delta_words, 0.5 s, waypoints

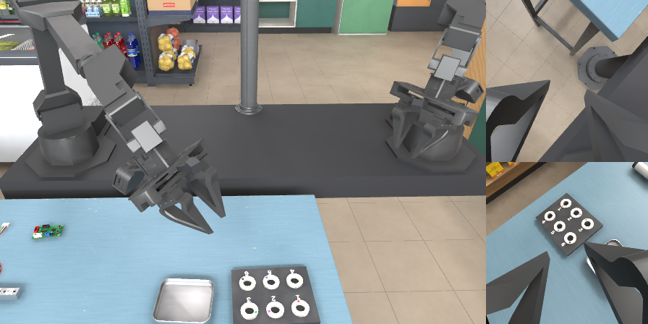R -47 369 404, 57 77 -27, -41 -1 -91, 38. L 309 349 580, -22 97 -11, -46 0 89, 38. Camera 488, 0 55 84, 100 0 0

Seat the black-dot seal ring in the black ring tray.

R left 17 up 13 away 8 tipnear 1 cw 1 tipright 4 close 1 L right 0 close 1
